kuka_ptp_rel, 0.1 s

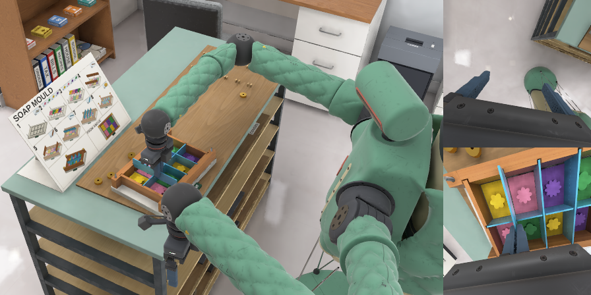R joints 96 19 -91 100 -85 90 -86, 714 108 86, 0 0 -100, -22 -98 0, 2. L joints 24 116 -8 128 119 -88 31, 467 509 263, 0 0 -100, 0 -100 0, 110. Torso joints 515. Base. Camera 202 1159 1289, 20 -70 -68, -95 -32 5

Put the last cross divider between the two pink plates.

R: PTP_REL {A1 -0.13, A2 0.01, A3 -0.09, A4 0.08, A5 -0.15, A6 -0.11, A7 0.06}
R: GRIP(0.0)
